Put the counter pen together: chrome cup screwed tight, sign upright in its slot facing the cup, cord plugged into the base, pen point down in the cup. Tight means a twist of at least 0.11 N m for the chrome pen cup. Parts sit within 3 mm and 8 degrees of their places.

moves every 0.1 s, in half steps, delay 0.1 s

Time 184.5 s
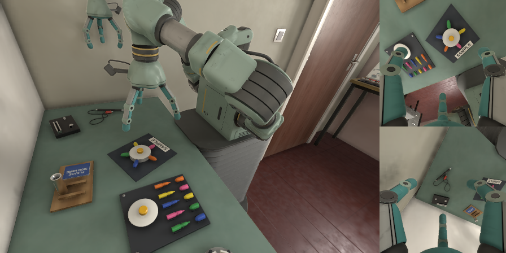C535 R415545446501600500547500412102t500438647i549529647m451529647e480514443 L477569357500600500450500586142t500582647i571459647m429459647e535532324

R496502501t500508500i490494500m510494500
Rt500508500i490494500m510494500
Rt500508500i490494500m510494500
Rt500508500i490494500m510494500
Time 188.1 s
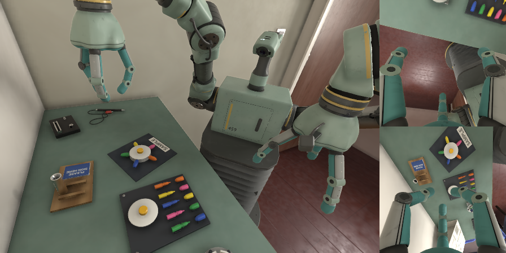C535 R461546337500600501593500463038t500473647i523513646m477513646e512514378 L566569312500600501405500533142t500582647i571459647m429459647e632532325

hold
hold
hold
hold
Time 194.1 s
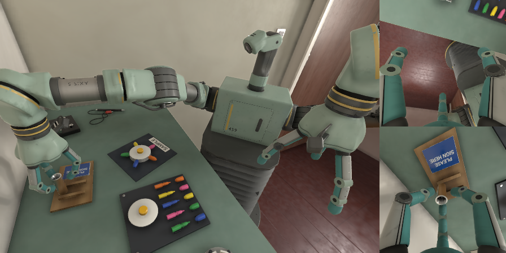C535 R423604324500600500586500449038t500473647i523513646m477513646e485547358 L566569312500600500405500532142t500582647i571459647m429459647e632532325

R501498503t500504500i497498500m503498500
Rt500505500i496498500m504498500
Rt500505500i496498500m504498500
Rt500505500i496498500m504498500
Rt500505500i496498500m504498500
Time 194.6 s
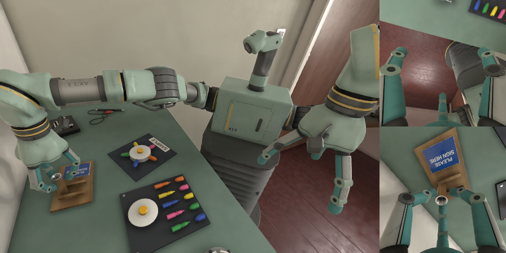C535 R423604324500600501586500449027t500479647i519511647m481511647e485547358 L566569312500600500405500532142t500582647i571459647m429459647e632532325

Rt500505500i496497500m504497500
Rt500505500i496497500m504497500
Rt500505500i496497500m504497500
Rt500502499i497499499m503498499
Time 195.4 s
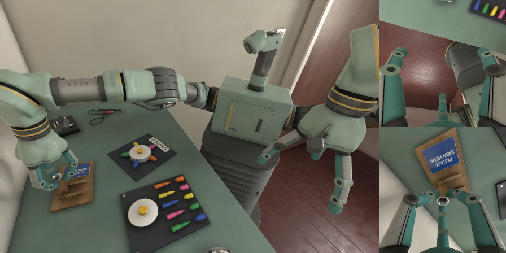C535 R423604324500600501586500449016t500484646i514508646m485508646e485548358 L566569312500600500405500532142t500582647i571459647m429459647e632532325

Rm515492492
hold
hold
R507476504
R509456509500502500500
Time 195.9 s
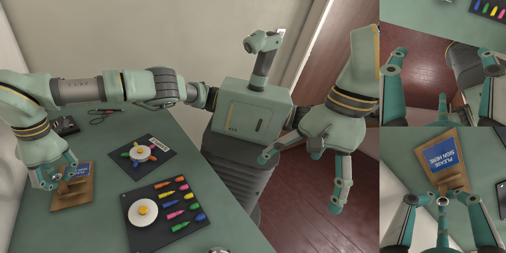C535 R423604324500600501586500449016t500484646i514508646m485508646e485547358 L566569312500600500405500532142t500582647i571459647m429459647e632532325

R499434527500510500500
R482426549500520500500
R452428575500532500500
R430434590498542499500e436474552
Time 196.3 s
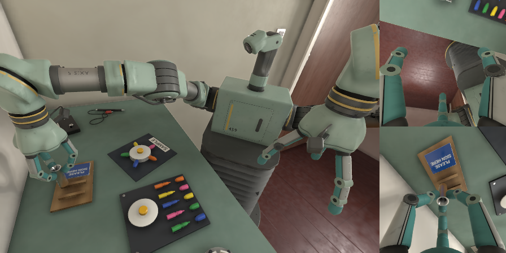C535 R421593330500600501581500442016t500484646i514508646m486508646e484542362 L566569312500600500405500532142t500582647i571459647m429459647e632532325

R413442602498550499500e418482561
R410446607498552499500e412490568
R411452609500552500500e409500571
R415456611500552500500
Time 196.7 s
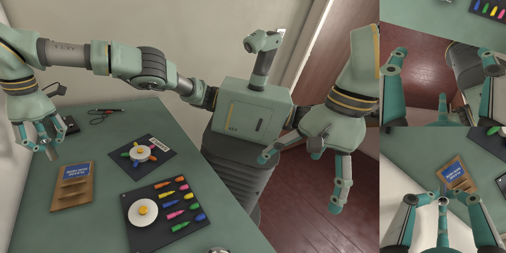C535 R409585344500600500565500424016t500484646i514508646m486508646e471539372 L566569312500600500405500532142t500582647i571459647m429459647e632532325

R420468613500552500500
R425478616499552502500
R434494621499552502500
R440504623499552502500
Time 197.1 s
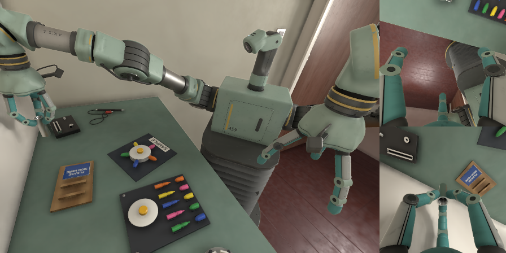C535 R395581361500600500541499409016t500484646i514508646m486508646e460539383 L566569312500600500405500532142t500582647i571459647m429459647e632532325

R447518626500554500500i488491493
R453530630500554500500
R458542632500554500500
R461548635500552500500t500508497i491494496m510495495e469514536
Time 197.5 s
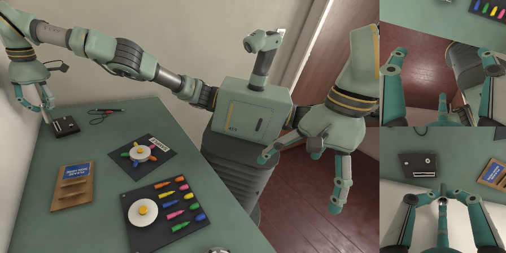C535 R385585384500600499509499400016t500484646i514507646m486508646e454540390 L566569312500600500405500532142t500582647i571459647m429459647e632532325

R466550628500548500500e466516539
R469546618500544500500
R477538594500536500500i490494495
R485526569500528500500
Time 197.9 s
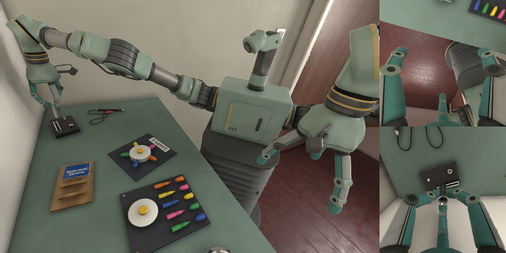C535 R380592401500600499486499401017t500484647i515508646m486509646e449543396 L566569312500600500405500532142t500582647i571459647m429459647e632532325

R493514540
R497504520
hold
hold
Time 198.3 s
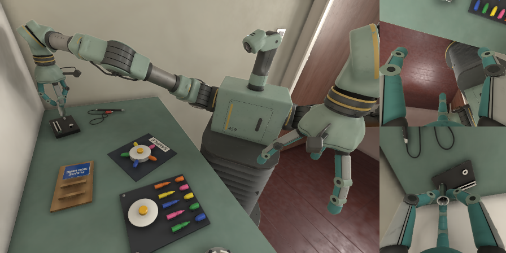C535 R378595408500600499476499403016t500484647i515508646m486509646e447544398 L566569312500600500405500532142t500582647i571459647m429459647e632532325

R503496503
hold
Ri490495495m509494495
hold
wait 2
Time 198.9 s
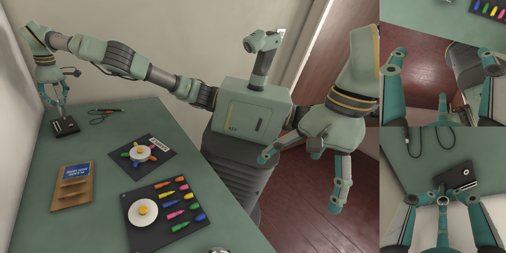C535 R378595408500600499476499403016t500484647i515508646m486508646e447544398 L566569312500600500405500532142t500582647i571459647m429459647e632532325

R503496499
hold
hold
R504496501
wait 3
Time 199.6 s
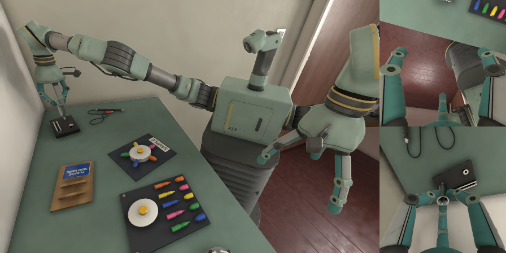C535 R378595408500600499476499403016t500484647i515508646m486508646e447544398 L566569312500600500405500532142t500582647i571459647m429459647e632532325

R502504501
R502514501
R502518501
R502518501
R502514501
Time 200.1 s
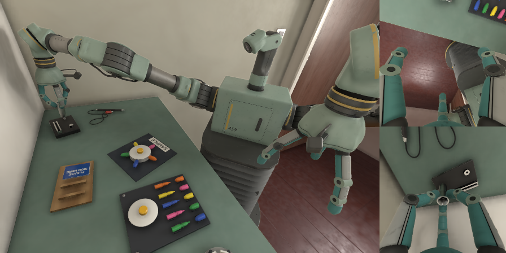C535 R378599408500600499476499403016t500484647i515508646m486508646e447545397 L566569312500600500405500532142t500582647i571459647m429459647e632532325

R502510501
R504506501
R504502501
hold
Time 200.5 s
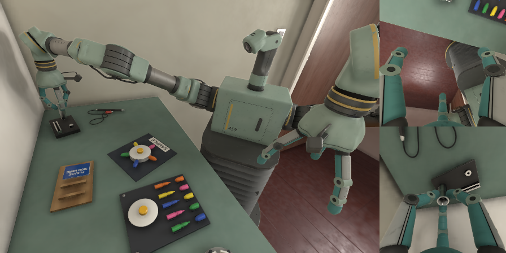C535 R378600408500600499476499403016t500484646i514508646m486508646e447546396 L566569312500600500405500532142t500582647i571459647m429459647e632532325

Rt500508496i490493494m510493494
Rt500509495i489492493m512492493
Rt500511495i487492493m513492493
Rt500511495i487492493m514492492
hold
R502498501500502500500
R503498499502502501500
R503498499502526501500
R503498499502564501500
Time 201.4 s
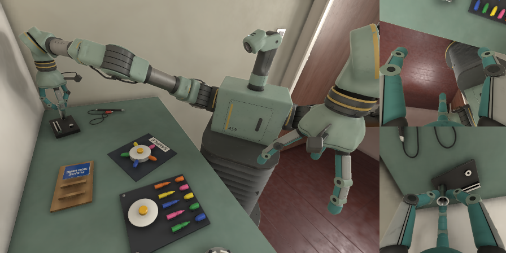C535 R378600408500600500474500403016t500484646i514508646m486508646e447546396 L566569312500600500405500532142t500582647i571459647m429459647e632532325

R503498499499602502500
R501498498499626502500
R500498500500636500500e490544486
R500498500500638500500
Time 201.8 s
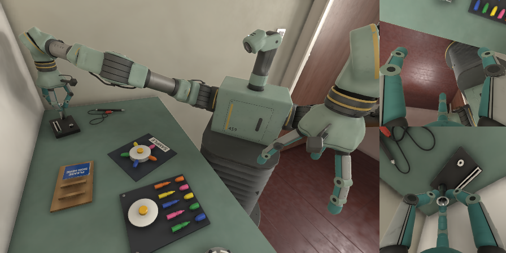C535 R378600408499600500424500435016t500484646i514507646m486508646e446552392 L566569312500600500405500532142t500582647i571459647m429459647e632532325

R502498501500638500500
R502498501500638500500
R501498503500640500500
R501498503500640500500
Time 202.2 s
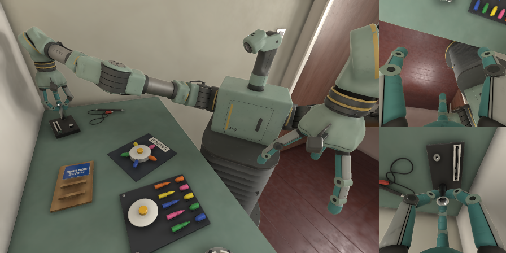C535 R378600408500600501401500515016t500484646i514507646m486508646e444559391 L566569312500600500405500532142t500582647i571459647m429459647e632532325

R501498503499622502500
R501498503499590502500
R502498501499554502500
R502498501500526500500
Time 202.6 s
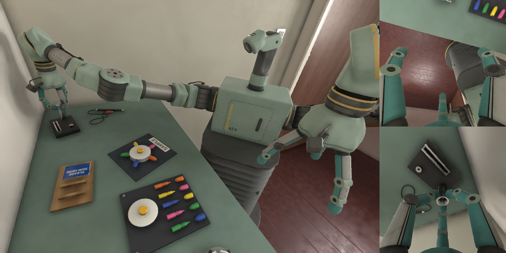C535 R378600408500600501419500559016t500484646i514507646m486508646e442565391 L566569312500600500405500532142t500582647i571459647m429459647e632532325

hold
hold
hold
Rt500509496i490495495m510494495
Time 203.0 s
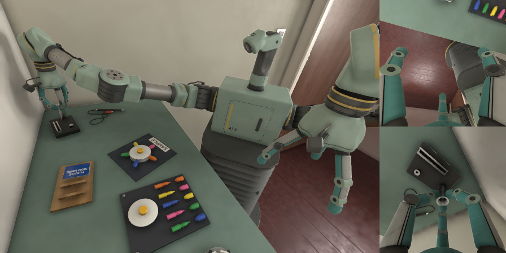C535 R378600408500600501422500563016t500484646i514507646m486508646e441565392 L566569312500600500405500532142t500582647i571459647m429459647e632532325

R501498503500490500500t500503499i497498499m503498499e502492501
R501498503500452500500t500499500i501500500m499500500
R502498501500408500500t500498500i502501500m499501500
R502498501499372502500t500497500i503501500m498502500
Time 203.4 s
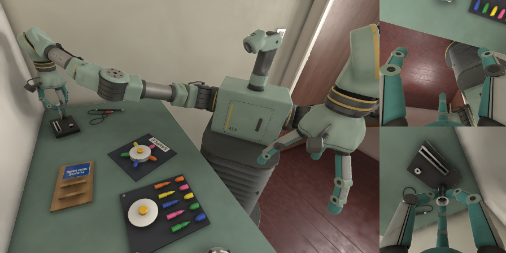C535 R378600408500600501412500547020t500482647i515508646m484508646e442563392 L566569312500600500405500532142t500582647i571459647m429459647e632532325

R502496501499354502500t500496500i504502500m497503500
R504494501499350502500
R504494499500350500500 L504498501
R504496499500350500500t500499500i501501500m499501500e515452513
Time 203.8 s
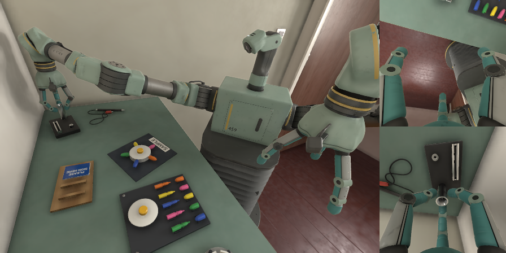C535 R378600408500600500409500460027t500478647i519510646m481511646e445556392 L566569312500600500405500532142t500582647i571459647m429459647e632532325

R504496499500350500500
R504496499500348500500i501501500
R504496501499348502500
R504496501499348502500
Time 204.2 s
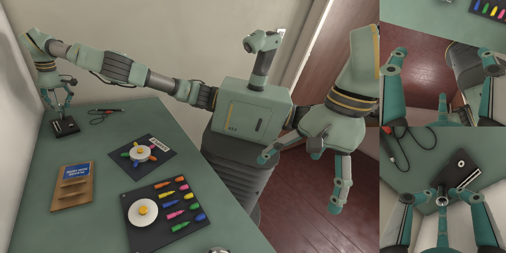C535 R378600407500600500459500409029t500478647i520511646m481511646e447548395 L566569312500600500405500532142t500582647i571459647m429459647e632532325

R504496501499350502500e507460530
R504496501500350500500
R504496501500350500500
R504496501500350500500
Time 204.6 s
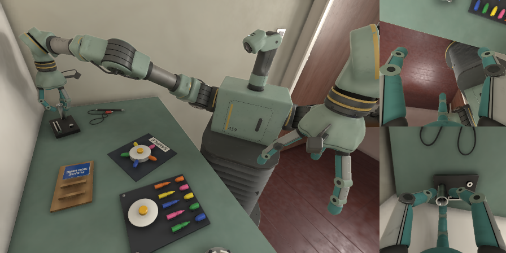C535 R378600407500600499539499408029t500478647i520511646m481511646e448542400 L566569312500600500405500532142t500582647i571459647m429459647e632532325

R504496501499350502500e502472539
R504496501499350502500
R503496503499350502500t500505499i497499500m503498500
R503496503500350500500t500506499m504498500
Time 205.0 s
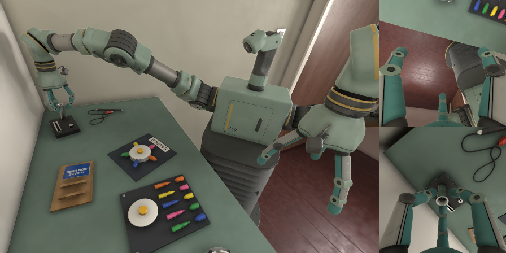C535 R378600408501600499594499467027t500479647i519511646m481511646e448537406 L566569312500600500405500532142t500582647i571459647m429459647e632532325

R503496503500356500500t500505500i497498500m504498500e495488540
R504496501500394500500t500499500i497498500m504498500
Ri497498500m504498500
R504496501i496498501m500500499
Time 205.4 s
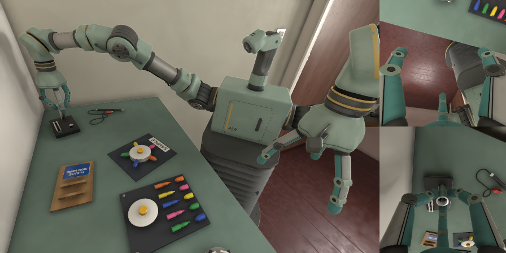C535 R378600408501600500595499530021t500480647i516509646m485508647e448535412 L566569312500600500405500532142t500582647i571459647m429459647e632532325

Ri500501500m501500500
Rt500505498i495497497m506497497
Rt500508497i491495495m510494495
Rt500505498i495497497m506496497
Rt500505498i493496496m508495496
Rt500506498i492495496m509494496
R502496501499508502500
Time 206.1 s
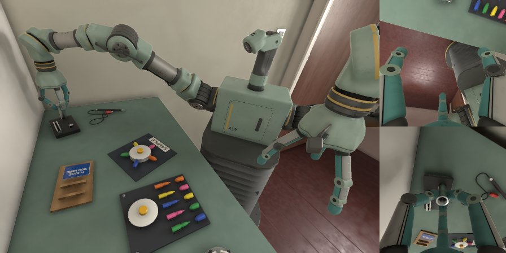C535 R378600408501600500595499532017t500482646i514509646m487508646e448535412 L566569312500600500405500532142t500582647i571459647m429459647e632532325

R502496501500546500500t500507497m509494495
R502496501500588500500m510494495
R502498501500624500500t500507497i491494495m511493494
R502496501502640501500t500508497i490494495e501522458
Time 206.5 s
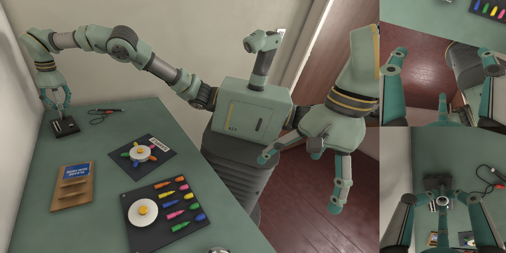C535 R378600408501600499599499487017t500482646i514509646m487508646e448536408 L566569312500600500405500532142t500582647i571459647m429459647e632532325

R504496501502646501500t500509496i489493494m512492493
R504496501500646500500i488493494
R504498501500646500500
R502498501500648500500
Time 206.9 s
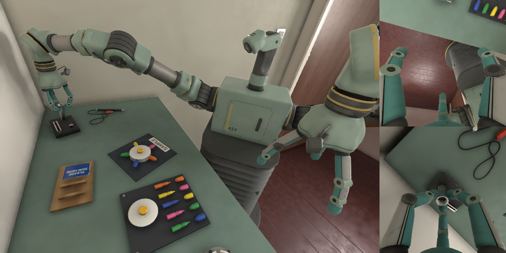C535 R378600407500600499567499426017t500482646i514508646m487508646e448539402 L566569312500600500405500532142t500582647i571459647m429459647e632532325

R502496501500648500500i489493494e493538464
R502496501500648500500
R504496501500646500500
R504498501500646500500
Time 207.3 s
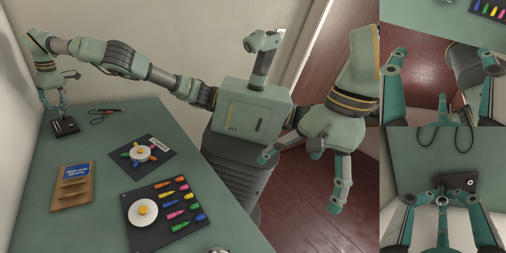C535 R378600407500600500482500402016t500482646i513509646m487508646e447545396 L566569312500600500405500532142t500582647i571459647m429459647e632532325

R504496501500648500500e489546475
R504496501500648500500
R504496501500648500500
R504496501500646500500
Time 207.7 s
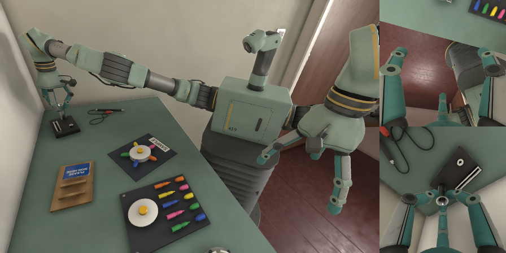C535 R378600408500600500422500437017t500482646i513509646m487508646e446552392 L566569312500600500405500532142t500582647i571459647m429459647e632532325

R504496501500646500500
R504496501500648500500i490493494m513491492e484546497
R504498501500648500500
R504496501499642502500
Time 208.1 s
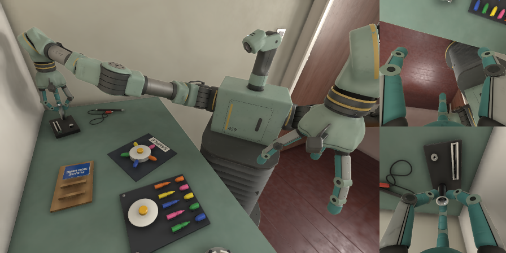C535 R378600408500600501401500513016t500482646i513509646m487508646e444560391 L566569312500600500405500532142t500582647i571459647m429459647e632532325

R504496501499612502500
R504496501497576501500
R504496501498540499500
hold
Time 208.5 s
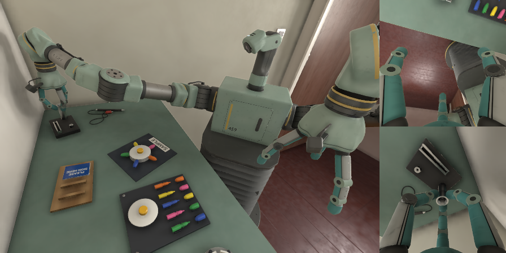C535 R378600408500600501420500560016t500482646i513509646m487508646e442564391 L566569312500600500405500532142t500582647i571459647m429459647e632532325

R503496499
hold
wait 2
Rt500505498i495496498m506495497
R503496499500490500500t500501500i499500500m501500500
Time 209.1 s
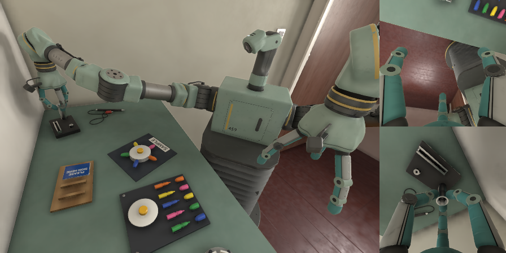C535 R378600408500600501422500562017t500482646i514509646m487508646e442565392 L566569312500600500405500532142t500582647i571459647m429459647e632532325

R503496499500452500500t500498500i501501500m499501500
R503496499500408500500t500497500i502501500m498501500
R502498501499374502500t500496499i503501499m498501499
R504496501499356502500t500498500i503501500e515454499
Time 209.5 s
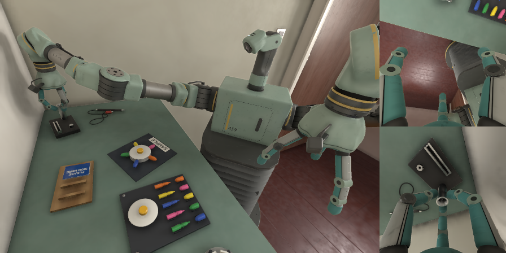C535 R378600407500600501404500529023t500479646i515510646m484509647e443561391 L566569312500600500405500532142t500582647i571459647m429459647e632532325

R504496501499352502500
R504496499500350500500m498502500
R504496501500350500500i502500500m497502500
R504496501500350500500t500499500
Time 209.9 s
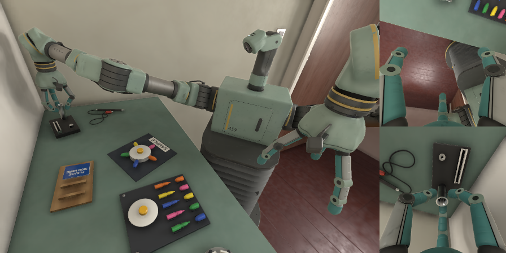C535 R378601407500600500413500450026t500478646i518511646m482511646e445554392 L566569312500600500405500532142t500582647i571459647m429459647e632532325

R504496501500350500500i502500501m498501501e512454521
R504496499499348502500
R504496499499348502500
R504496501499348502500
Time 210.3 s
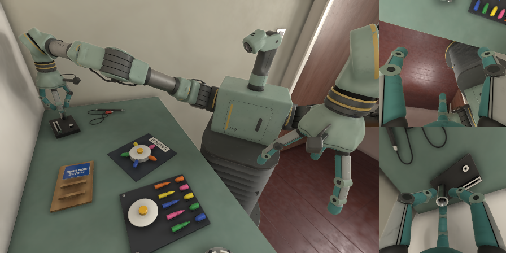C535 R378601407500600499478499402030t500477646i520511647m480512647e447546396 L566569312500600500405500532142t500582647i571459647m429459647e632532325

R504496501500350500500
R503496503502350501500e502468539
R504496501500350500500
R504496501499350502500
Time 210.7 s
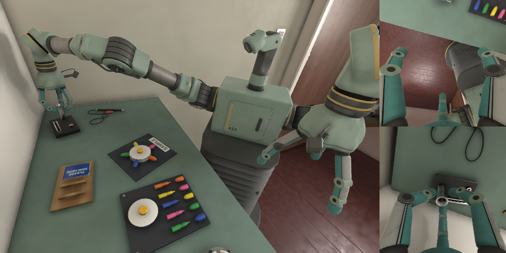C535 R378601407501600499566499425030t500477646i520511647m480512647e448540401 L566569312500600500405500532142t500582647i571459647m429459647e632532325

R504496501499350502500
R503496503499350502500t500503501i496498500m504497500
R503496503500350500500t500504501i495497500m505497500e496484543
R503496503500356500500t500504501i495497500m505497500
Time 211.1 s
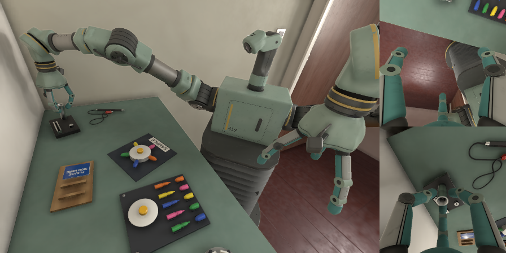C535 R378600408500600500599499487024t500480647i517510647m483510647e448536408 L566569312500600500405500532142t500582647i571459647m429459647e632532325

R501496503500396500500t500506500i495497500m505497500
R502496501500440500500t500504500i495497500m505497500
Rt500503499i497499499m502499499
Rt500506496i493495495m508495495
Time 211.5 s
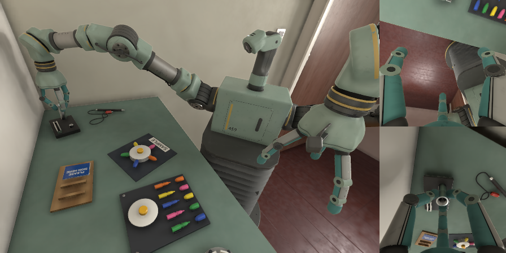C535 R378600408501600500595499532018t500482648i514509648m485509648e448535412 L566569312500600500405500532142t500582647i571459647m429459647e632532325

R504498501t500510495i487492492m512493493
Rt500512494i485491491m514492492
hold
hold
R504496501499502502500
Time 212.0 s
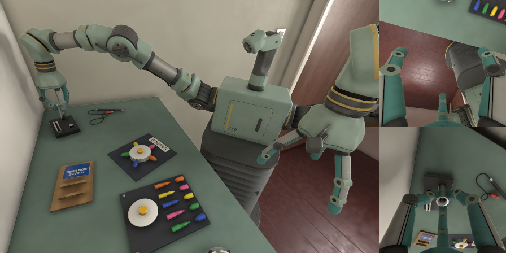C535 R378601408501600500594499533016t500483647i513508647m487508647e448535412 L566569312500600500405500532142t500582647i571459647m429459647e632532325

R504496501499526502500
R504496499500568500500
R504496499500608500500e498516468
R503496499500634500500
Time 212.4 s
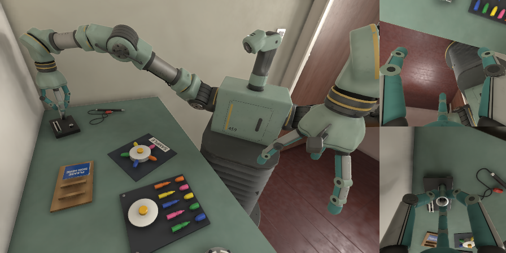C535 R378601408501600500600499506016t500483647i514507647m487508646e448535409 L566569312500600500405500532142t500582647i571459647m429459647e632532325

R503496499500642500500
R503496499500646500500
R503496499500646500500
R502496501500648500500e496532461
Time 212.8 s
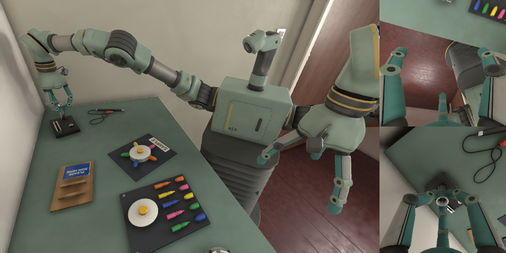C535 R378601408500600500574499433016t500483647i514507647m487508646e448539402 L566569312500600500405500532142t500582647i571459647m429459647e632532325

R502496501500648500500
R502496501500648500500
R502496501500646500500
R502496501500646500500e492542472
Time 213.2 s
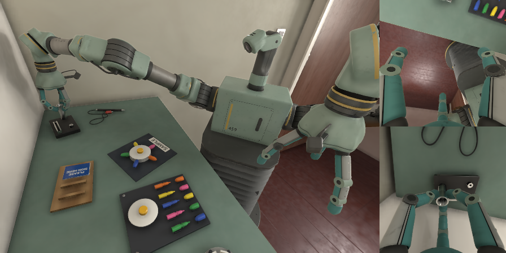C535 R378601407500600500502500400016t500483647i514507647m487508646e447544397 L566569312500600500405500532142t500582647i571459647m429459647e632532325

R502496501500646500500i485493492m512491493
R502496501500648500500
R502496501500648500500
R502496501500648500500
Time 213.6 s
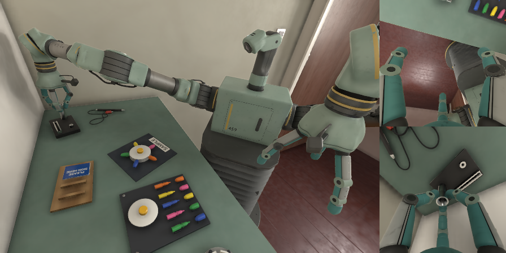C535 R378601408500600500429500430016t500483647i513508647m487508646e446551393 L566569312500600500405500532142t500582647i571459647m429459647e632532325

R504496501500646500500
R503496503500646500500e485546493
R503496503500646500500
R503496503500648500500
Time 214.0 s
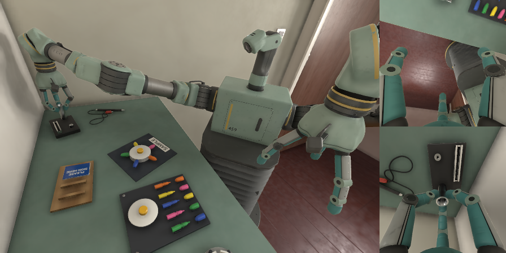C535 R378601408500600500400500502016t500483647i513508647m486508647e444559391 L566569312500600500405500532142t500582647i571459647m429459647e632532325

R503496503500630500500
R504496501500596500500
R504496501499556502500
R504496501499526502500
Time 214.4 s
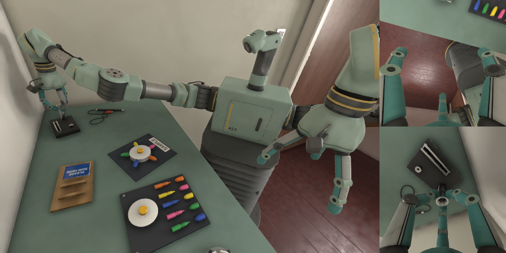C535 R378601408500600501419500559016t500483647i513508647m486508647e442564391 L566569312500600500405500532142t500582647i571459647m429459647e632532325

hold
hold
R502496501500500500500
hold
hold
